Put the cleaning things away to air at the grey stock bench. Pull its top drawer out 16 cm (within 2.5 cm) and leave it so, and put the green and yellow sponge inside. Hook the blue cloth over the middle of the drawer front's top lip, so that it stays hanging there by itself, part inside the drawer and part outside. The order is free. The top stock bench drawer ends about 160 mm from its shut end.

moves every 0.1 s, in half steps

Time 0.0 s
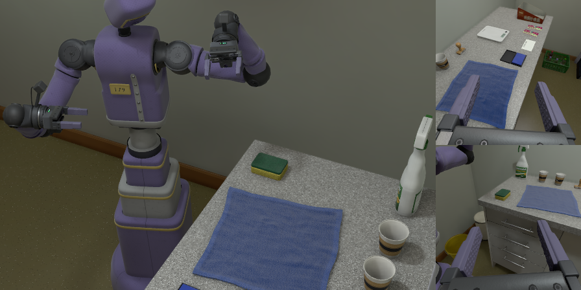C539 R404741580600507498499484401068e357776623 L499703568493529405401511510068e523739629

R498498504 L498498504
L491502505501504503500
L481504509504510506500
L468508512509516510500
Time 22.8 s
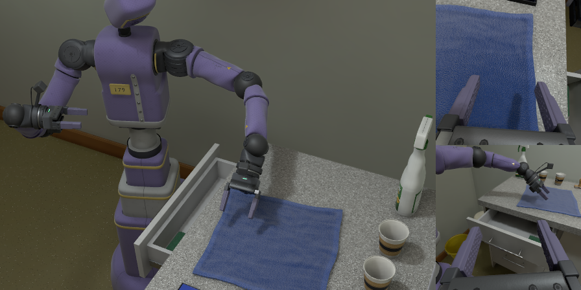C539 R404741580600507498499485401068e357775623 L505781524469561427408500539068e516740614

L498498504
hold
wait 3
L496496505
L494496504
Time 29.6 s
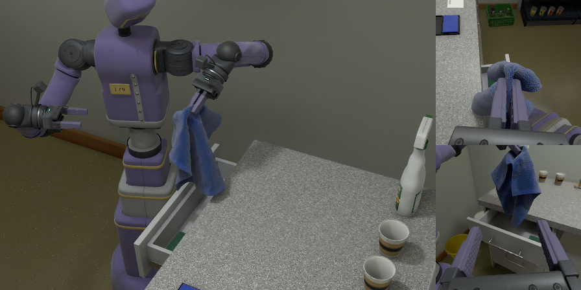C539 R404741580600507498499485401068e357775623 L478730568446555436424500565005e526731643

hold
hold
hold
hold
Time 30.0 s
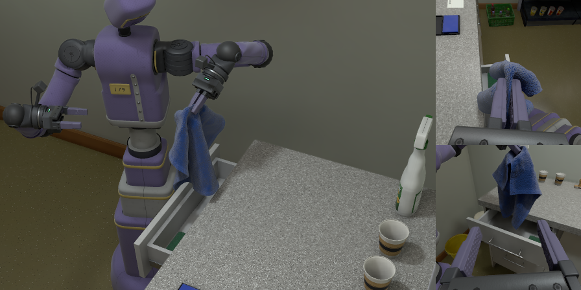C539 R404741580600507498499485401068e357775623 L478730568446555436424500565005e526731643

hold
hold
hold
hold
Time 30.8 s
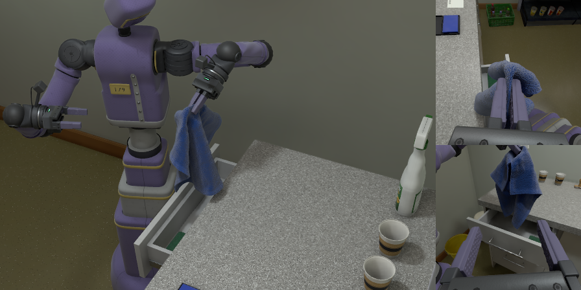C539 R404741580600507498499485401068e357775623 L478730568446555436424500565005e526731643

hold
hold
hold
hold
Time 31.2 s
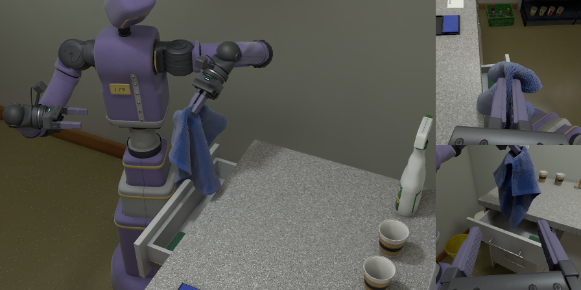C539 R404741580600507498499485401068e357775623 L478730568446555436424500565005e526731643

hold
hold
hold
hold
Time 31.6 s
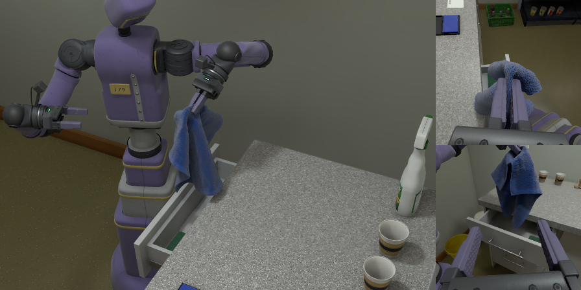C539 R404741580600507498499485401068e357775623 L478730568446555436424500565005e526731643

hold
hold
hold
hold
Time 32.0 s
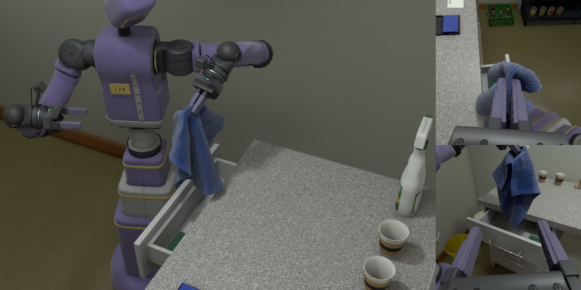C539 R404741580600507498499485401068e357775623 L478730568446555436424500565005e526731643

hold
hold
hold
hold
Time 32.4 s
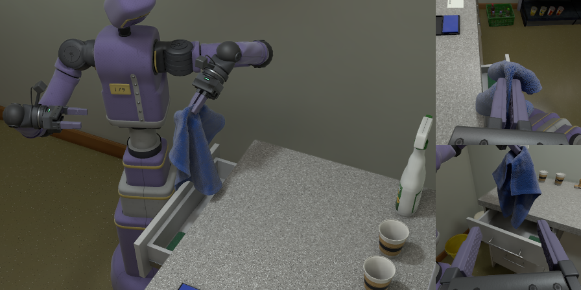C539 R404741580600507498499485401068e357775623 L478730568446555436424500565005e526731643

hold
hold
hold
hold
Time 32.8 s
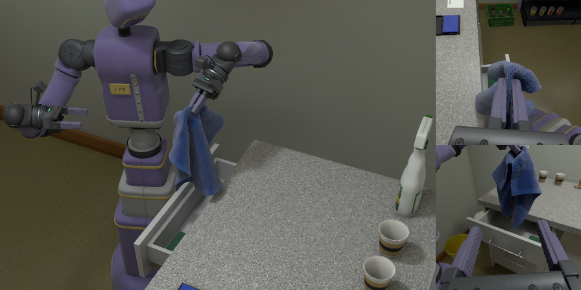C539 R404741580600507498499485401068e357775623 L478730568446555436424500565005e526731643

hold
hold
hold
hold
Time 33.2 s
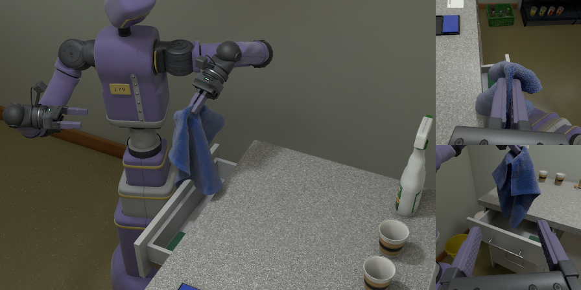C539 R404741580600507498499485401068e357775623 L478730568446555436424500565005e526731643

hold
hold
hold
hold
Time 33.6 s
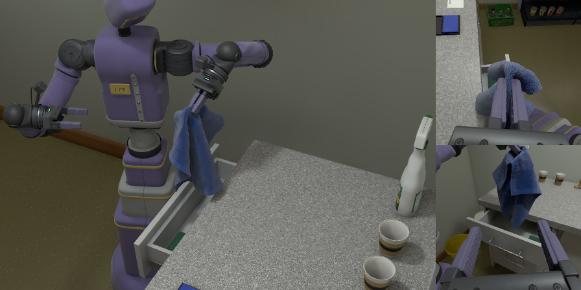C539 R404741580600507498499485401068e357775623 L478730568446555436424500565005e526731643

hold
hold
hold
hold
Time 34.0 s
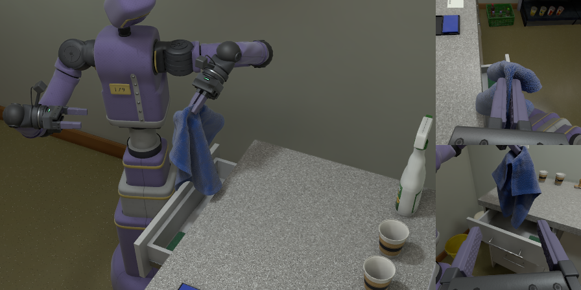C539 R404741580600507498499485401068e357775623 L478730568446555436424500565005e526731643

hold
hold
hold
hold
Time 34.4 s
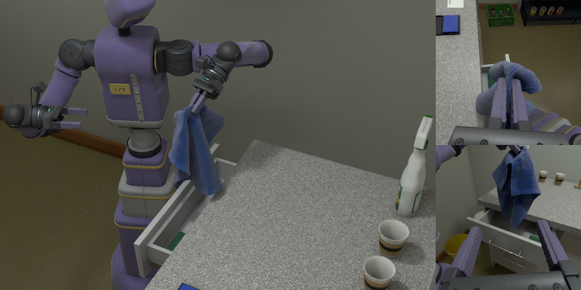C539 R404741580600507498499485401068e357775623 L478730568446555436424500565005e526731643

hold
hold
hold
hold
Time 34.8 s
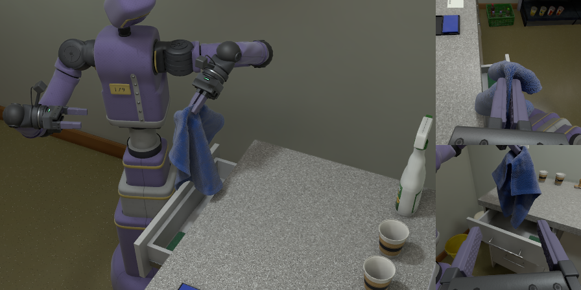C539 R404741580600507498499485401068e357775623 L478730568446555436424500565005e526731643

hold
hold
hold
L504512500501502498500
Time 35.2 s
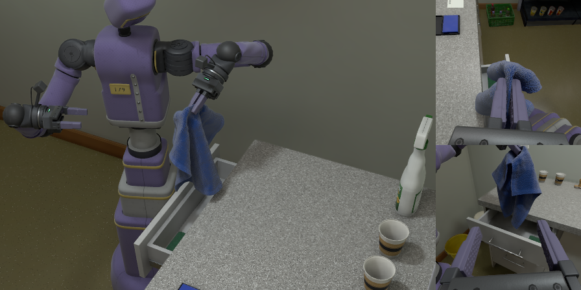C539 R404741580600507498499485401068e357775623 L478730568446555436424500565005e526731643

L510528498504502495500
L512542499505502494500
L507552499505502494500
L501560503507502494500
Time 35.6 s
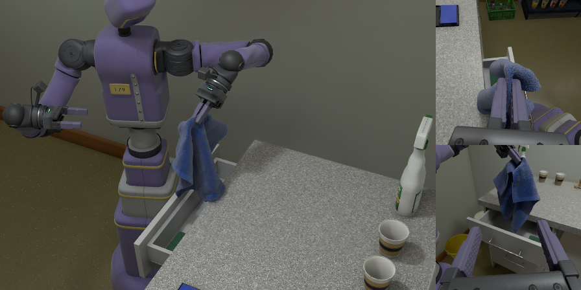C539 R404741580600507498499485401068e357775623 L480739567447559439425500566005e526731645

L500566504507502494500
L498568505505502494500
L498570505505502494500
L498570505505504494500
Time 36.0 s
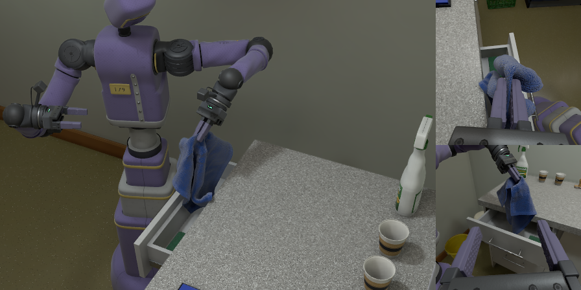C539 R404741580600507498499485401068e357775623 L480755567449564442425500567005e526731647

L496572505504506495500
L495574506503506497500
L492574508503506497500
L481570513501508498500
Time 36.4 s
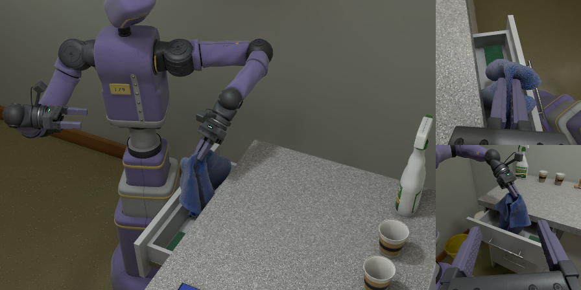C539 R404741580600507498499485401068e357775623 L479772568448566446428500570005e526732645

L466562522499512497500
L445544535500514496500
L429528543500516496500
L425522546499518497500
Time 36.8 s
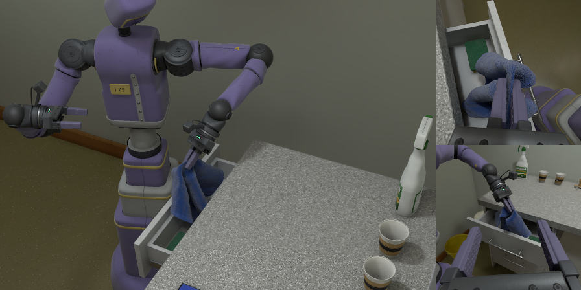C539 R404741580600507498499485401068e357775623 L468783574445568451436502576005e526733641

L426524544497518497500
L429532543497518497500
L431540542499518497500
L437550538497518497500
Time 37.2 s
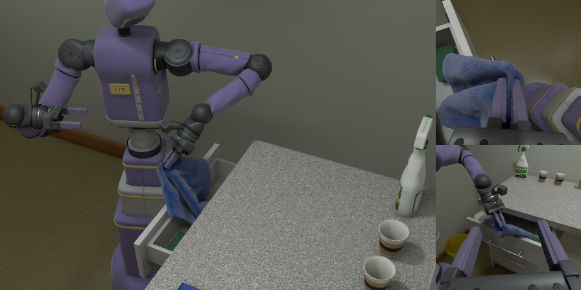C539 R404741580600507498499485401068e357775623 L452790583440568458446504584005e524739633

L445558535497518497500
L459564528497518497500e481540459
L471566522497516497500
L482564516497516497500
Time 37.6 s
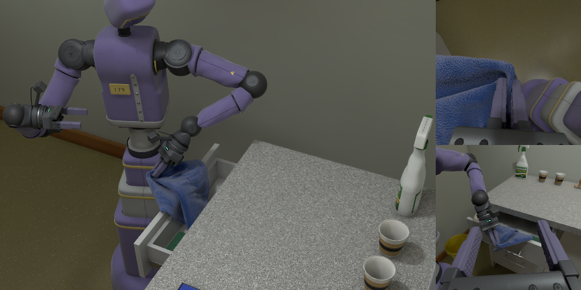C539 R403741580600507498499485401068e357775623 L443804589436569465458507590005e520748625

L490562513499514497500
L496548509499510497500e487530494
L499532506499506497500e491524500
L500516504499504497500
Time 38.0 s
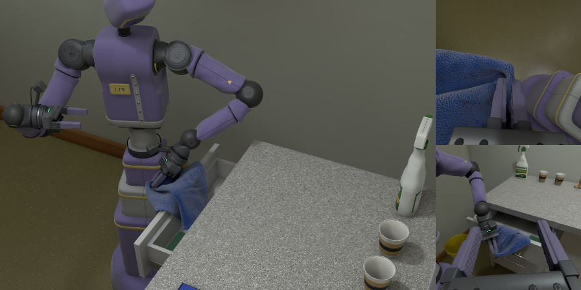C539 R403741580600507498499485401068e357775623 L442815591435570470465508593005e518754624

hold
hold
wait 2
L501500503
hold
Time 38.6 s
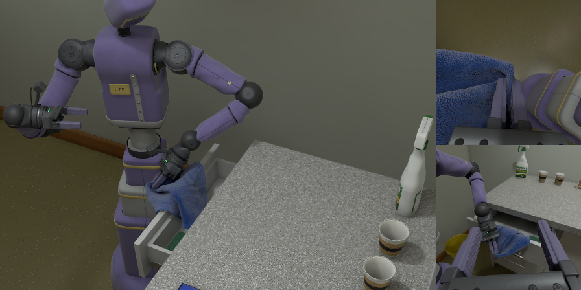C539 R403741580600507498499485401068e357775623 L442816590435570470466508594005e518755624

hold
hold
L499500502500500500529
hold
hold
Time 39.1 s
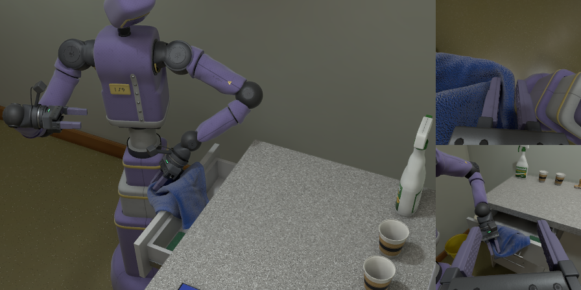C539 R403741580600507498499485401068e357775623 L442816590435570470466508594026e517755624

L498498504
hold
hold
L503490508
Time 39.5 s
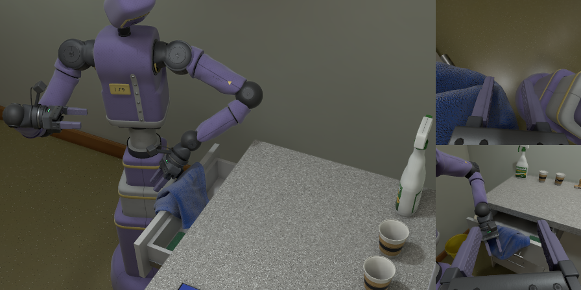C539 R403741580600507498499485401068e357775623 L442816591435570470466508594034e518755624

L511474514
L508452517500500500534
L494430515
L468424503
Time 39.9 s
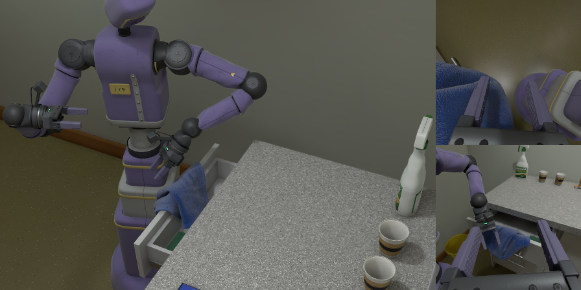C539 R404741580600507498499484401068e357775623 L442804593435570470465508593052e521748627

L441434489
L437450485
L451466487
L472480494
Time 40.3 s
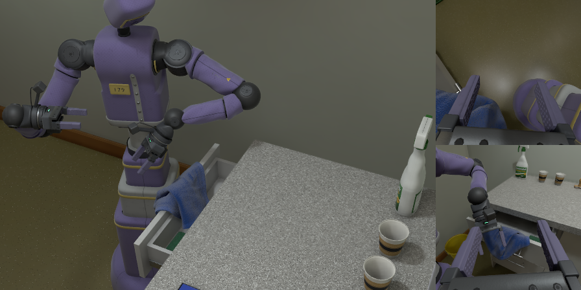C539 R403741580600507498499485401068e357775623 L431794589435570470466508594068e516751618

hold
L498496504
hold
hold
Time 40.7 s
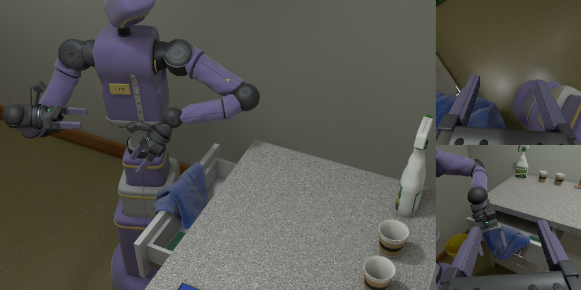C539 R403741580600507498499485401068e357775623 L430793590435570470466508594068e515752617

hold
hold
hold
hold
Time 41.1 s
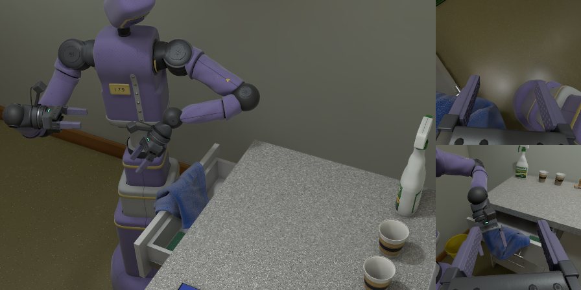C539 R403741580600507498499485401068e357775623 L430793590435570470466508594068e515752617

hold
hold
hold
hold
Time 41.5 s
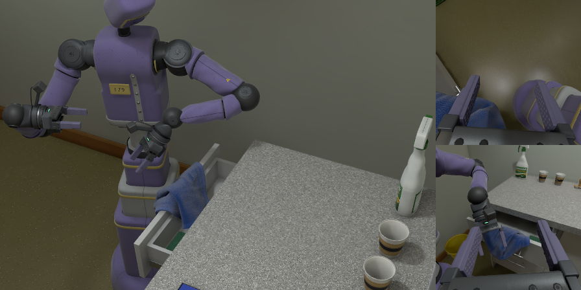C539 R403741580600507498499485401068e357775623 L430793590435570470466508594068e515752617

done
